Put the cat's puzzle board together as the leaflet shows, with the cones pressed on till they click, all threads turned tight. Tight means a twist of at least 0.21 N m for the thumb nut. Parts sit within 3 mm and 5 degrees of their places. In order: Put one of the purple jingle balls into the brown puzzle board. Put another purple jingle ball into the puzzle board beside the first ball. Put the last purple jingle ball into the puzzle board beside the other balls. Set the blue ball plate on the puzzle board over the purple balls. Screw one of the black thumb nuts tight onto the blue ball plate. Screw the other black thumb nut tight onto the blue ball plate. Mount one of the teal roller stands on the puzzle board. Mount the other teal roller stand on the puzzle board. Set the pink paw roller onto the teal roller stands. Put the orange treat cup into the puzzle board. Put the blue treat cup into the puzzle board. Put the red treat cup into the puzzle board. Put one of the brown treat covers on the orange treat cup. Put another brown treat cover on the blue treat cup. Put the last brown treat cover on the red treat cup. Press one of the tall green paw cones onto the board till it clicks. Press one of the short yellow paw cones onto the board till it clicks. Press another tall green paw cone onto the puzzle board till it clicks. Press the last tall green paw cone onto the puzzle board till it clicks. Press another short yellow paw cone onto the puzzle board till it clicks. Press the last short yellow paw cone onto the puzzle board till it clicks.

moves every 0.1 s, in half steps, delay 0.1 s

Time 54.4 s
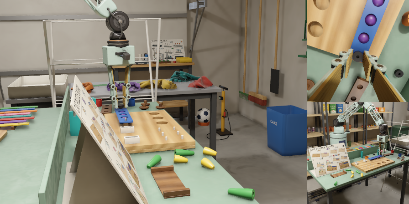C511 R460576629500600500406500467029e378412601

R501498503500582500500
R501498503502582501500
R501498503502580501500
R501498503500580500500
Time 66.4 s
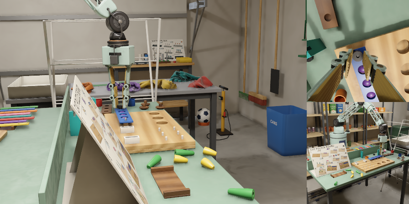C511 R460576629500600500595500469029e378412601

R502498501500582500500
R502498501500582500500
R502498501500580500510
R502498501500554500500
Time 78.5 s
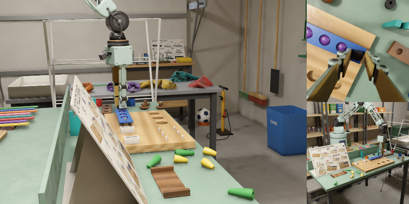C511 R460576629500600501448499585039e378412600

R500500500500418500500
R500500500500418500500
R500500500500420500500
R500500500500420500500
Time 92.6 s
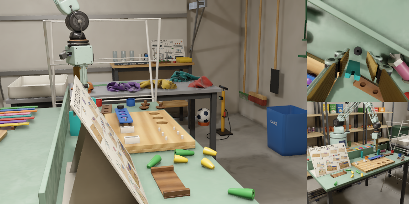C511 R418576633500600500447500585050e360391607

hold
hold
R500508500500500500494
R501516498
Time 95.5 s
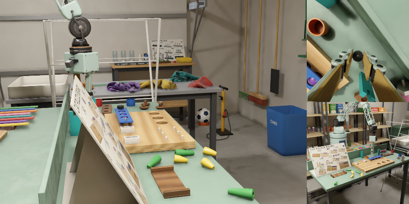C511 R426580613500600501416499555028e368395596

R578480427498440499500
R579480425497440497500
R578480427497440497500
R578480428500440496500
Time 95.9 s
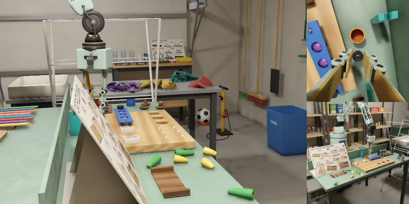C511 R442576597499600501401498513028e373397583

R582480433499440497500
R587480441499440497500
R593482459497442497500
R591486475498446495500
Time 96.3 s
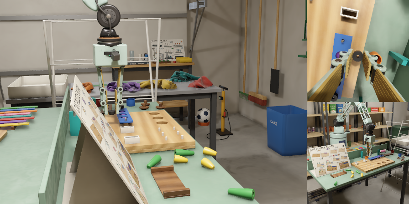C511 R459571583498600501405499469028e378401573

R566504488500462496500
R535516495500480496500
R511516500
hold
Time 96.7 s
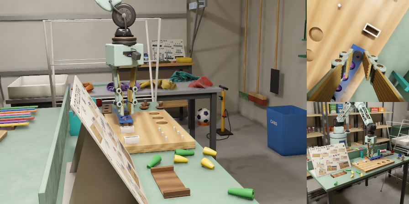C511 R471572580498600501415499447028e383409570

hold
hold
R498504499
R498506499
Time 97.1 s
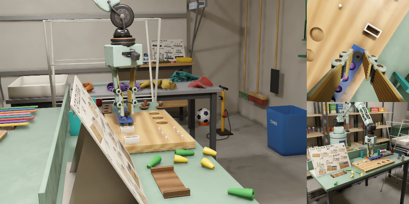C511 R470572580500600500415500447028e383409570

R498512499
R500514500
R500514500
R500512500
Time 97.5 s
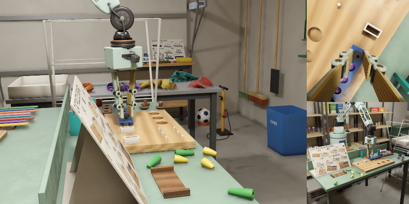C511 R470575580500600500415500447028e384410570

hold
hold
R500504500498536499500
R500504500498570499500
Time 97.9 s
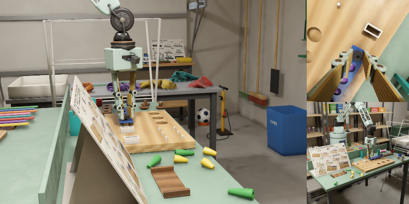C511 R470575580500600500414500449028e384411570

R500504500500584500500
R500504500502584501500
R500504500502584501500
R500504500500584500500
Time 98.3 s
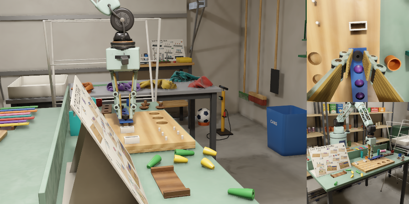C511 R470575580500600500400500507028e384411570

R500504500500584500500
R500504500500584500500
R500504500500584500500
R500504500500584500500
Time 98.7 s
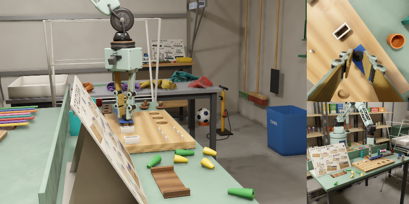C511 R470576580500600500423500564028e384411571

R500504500500584500500
R500504500500584500500
R500504500500584500500
R500504500500584500500
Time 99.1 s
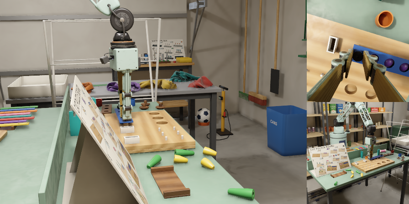C511 R470576580500600500473500596028e384411571

R500504500500584500500
R500504500500584500500
R500504500500584500500
R500504500500584500500
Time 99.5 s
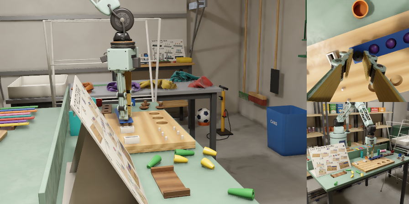C511 R470576580500600500534500594028e384411571

R500504500500584500500
R500502500500586500500
R500502500500584500500
R500502500500584500500
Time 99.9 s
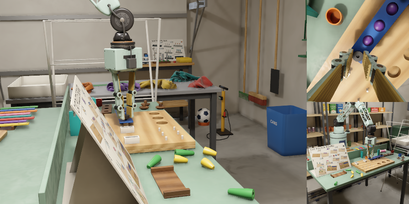C511 R470576580500600500583500556028e384411571

R500502500500584500500
R500502500500584500500
R501502498500582500500
R500502500500582500500
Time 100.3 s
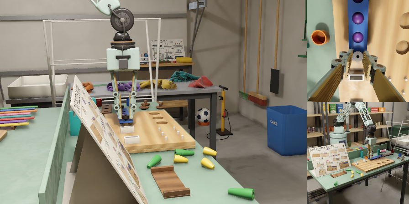C511 R470576580500600499600500498028e384411571

R500502500500584500500
R500502500500584500500
R500502500500582500500
R500502500501582498500
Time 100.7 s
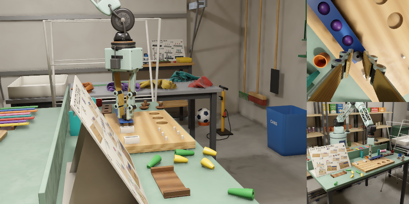C511 R470576580499600499580500440028e384411571

R500502500501582498500
R500502500500584500500
R500502500499564502510
R500502500500532500500
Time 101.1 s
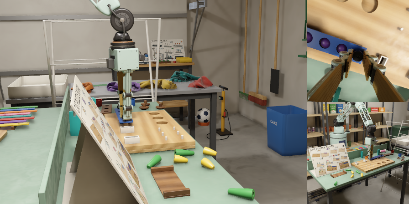C511 R470576580500600500532500405028e384411571

hold
hold
R500500500500480500500
R500500500500448500500
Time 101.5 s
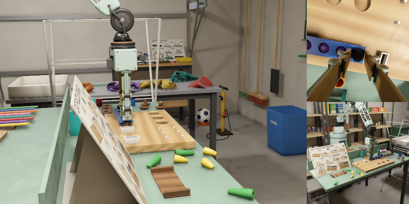C511 R470576580500600500526500404038e384411571

R500500500500426500500
R500500500500418500500
R500500500500418500500
R500500500500418500500
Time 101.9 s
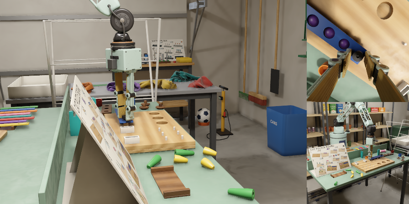C511 R470576580500600500572500430038e384411571

R500500500500420500500
R500500500499418502500
R500500500499418502500
R500500500500420500500
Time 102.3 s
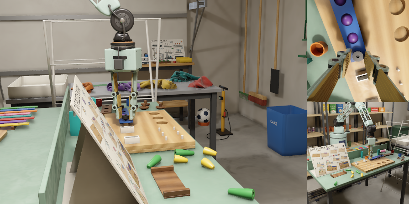C511 R470576580500600500599500484038e384411571

R500500500500420500500
R500500500500418500500
R500500500500418500500
R498500499502418501500
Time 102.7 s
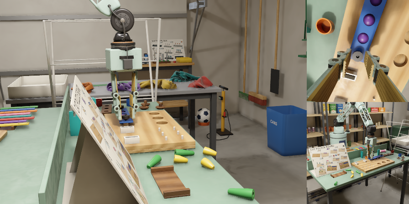C511 R470576580500600500591500543038e384411571

R500500500500420500500
R500500500500420500500
R500500500500418500500
R501500498500418500500
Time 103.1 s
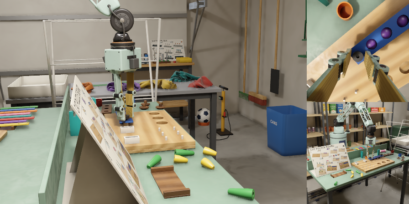C511 R470576580500600500551500586038e384411571

R500500500500418500500
R500500500500418500500
R500500500500420500500
R500500500500420500500
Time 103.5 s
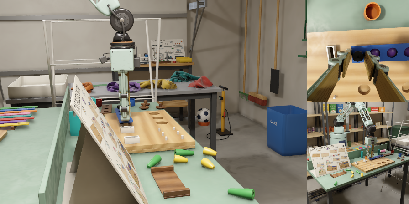C511 R470576580500600500492500600038e384411570

R500500500500420500500
R500500500500418500500
R500502500500418500500
R500500500500418500500
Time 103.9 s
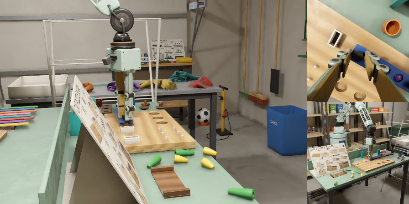C511 R470576580500600500437500578038e384411570

R500498500500420500500
R500500500500420500500
R500500500500418500500
R500500500500418500500
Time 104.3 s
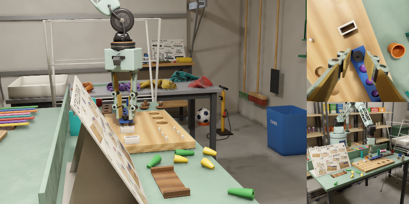C511 R470576580500600500404500529038e384411570

R500500500500418500500
R500500500500420500500
R500500500500420500500
R500500500500420500500
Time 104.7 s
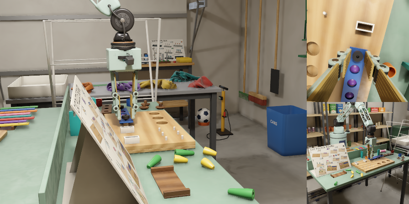C511 R470576580500600500405500469038e384411570

R500500500500418500500
R500500500500418500500
R500500500500426500500
R500500500500456500500
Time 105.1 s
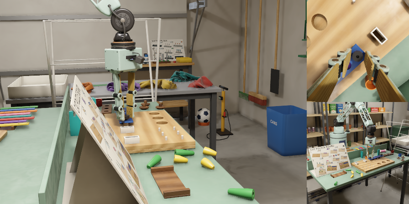C511 R470576580500600500439500420038e384411571

hold
hold
R500500500500502500462
hold
hold
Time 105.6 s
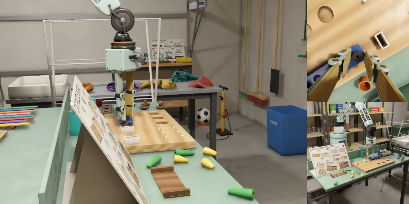C511 R470576580500600500450500414038e384411571

hold
hold
hold
R500500500500506500500
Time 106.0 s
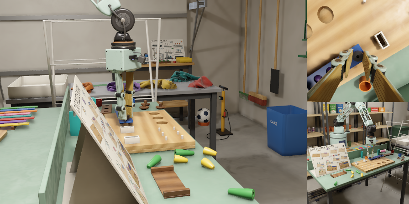C511 R470576580500600500449499414029e384411571

R500500500500536500500
R500500500500566500500
R500500500501580498500
R500500500501582498500
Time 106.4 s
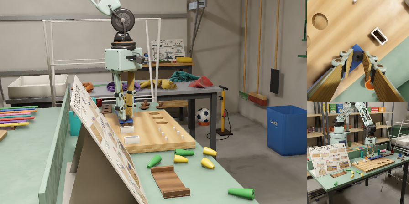C511 R470576580499600500429499429028e384411571

R500500500500582500500
R500500500500580500500
R500500500500582500500
R500500500500580500500
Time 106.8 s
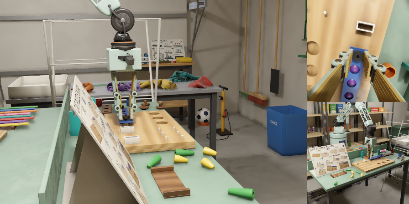C511 R470576580500600500402500482028e384411571

R500500500500580500500
R500500500500580500500
R500500500500582500500
R500500500500582500500
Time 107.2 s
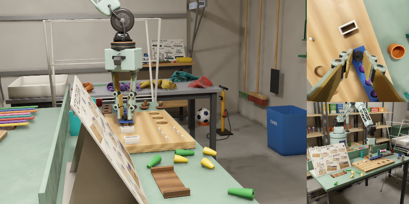C511 R470576580500600500409500541028e384411571

R500500500500582500500
R500500500500582500500
R500500500500582500500
R500500500500580500500
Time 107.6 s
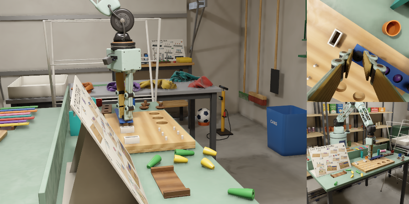C511 R470576580500600500448500586028e384411570

R500500500500580500500
R500500500500578500500
R500500500500552500500
hold
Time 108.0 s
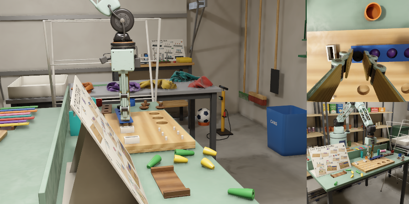C511 R470576580500600500505500600028e384411570

hold
hold
R500500500500534500500
R500500500499568502500
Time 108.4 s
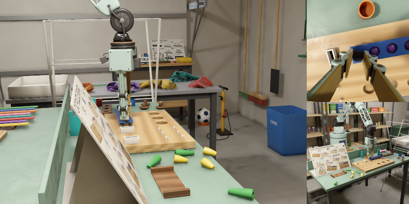C511 R470576580500600500513500599028e384411570

R500500500500582500500
R500500500500580500500
R500500500498580499500
R500500500499582502500
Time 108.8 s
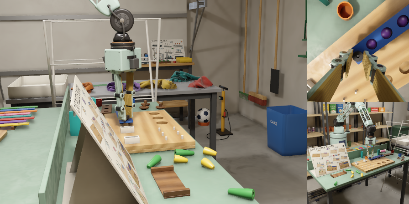C511 R470576580500600500563500578028e384411570

R500498500500582500500
R500498500500582500500
R500498500500580500500
R500498500500582500500
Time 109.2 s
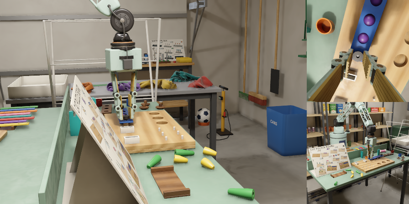C511 R470576580500600500596500529028e384411571

R500498500500582500500
R500498500500582500500
R500498500500580500500
R500498500501580498500
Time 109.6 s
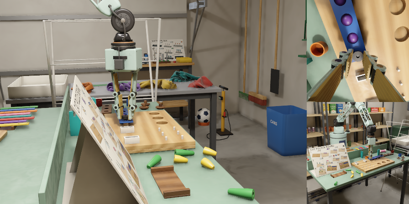C511 R470576580500600499595500469028e384411571

R500498500500580500500
R500498500500582500500
R500498500500582500500
R500498500501580498510
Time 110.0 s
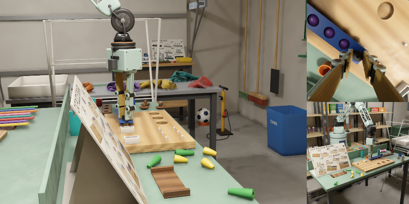C511 R470576580499600500561500421028e385411571

R500498500500554500500
R500498500500522500500
hold
R498500499500496500500
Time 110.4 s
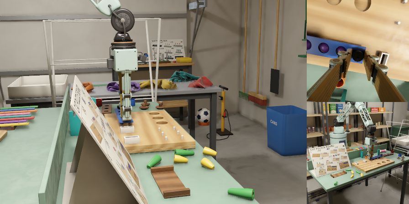C511 R470576580500600500525500403038e384411571

R500502500500472500500
R500502500500440500500
R500500500500422500500
R500500500500418500500
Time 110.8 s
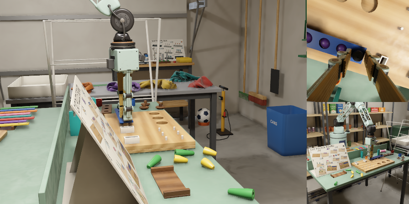C511 R470576580500600500545500410039e384411571

R500500500500418500500
R500500500500418500500
R500500500500418500500
R500500500500420500500
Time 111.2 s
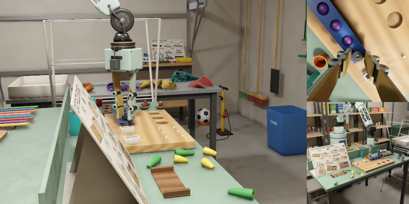C511 R470576580500600500588500452039e384411571

R500500500500418500500
R500500500500418500500
R500500500500420500500
R500500500500420500500
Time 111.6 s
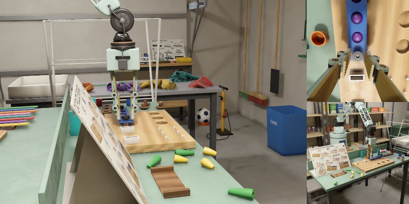C511 R470576580500600500599500511039e384411571

R500500500500418500500
R500500500500418500500
R500500500500420500500
R500500500500420500500
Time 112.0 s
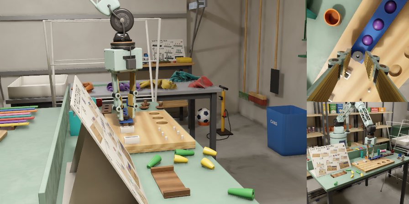C511 R470576580500600500576500565039e384411571

R500500500500420500500
R500500500500418500500
R500500500499418502500
R500500500500420500500
